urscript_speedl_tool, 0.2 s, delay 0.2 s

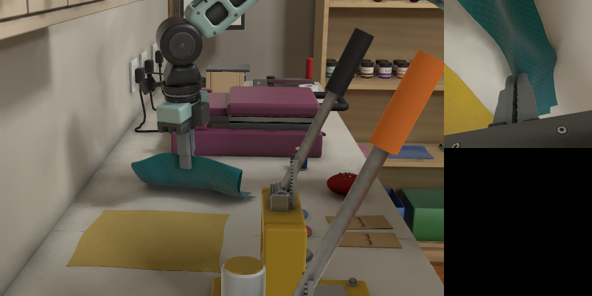R -62 339 1110, 5 99 11, 42 -12 90, 2. Camera 406, 0 27 96, 100 -1 0

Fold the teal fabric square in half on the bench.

speedl(in_tool([0.004, -0.069, 0.062, -0.35, 0.01, 0.00]), a=5)
rq_move(242)
